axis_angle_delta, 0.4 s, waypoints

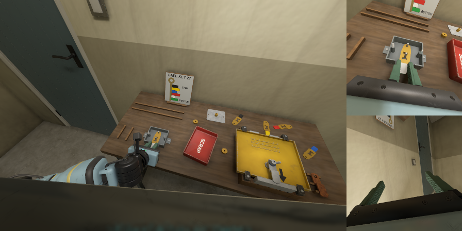R 448 -107 1419, 70 62 -36, -69 72 -9, 110. L 415 119 873, 78 -15 -60, -20 -98 -1, 19. Base. Camera 116 6 1421, 66 5 -75, 7 -100 0

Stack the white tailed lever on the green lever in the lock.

right position: 0.0 0.0 0.0
left position: 0.0 0.0 0.0; rotation: 0.00 0.15 0.99 0.3; gripper: 3.4
base: 0.0 0.0 0.0
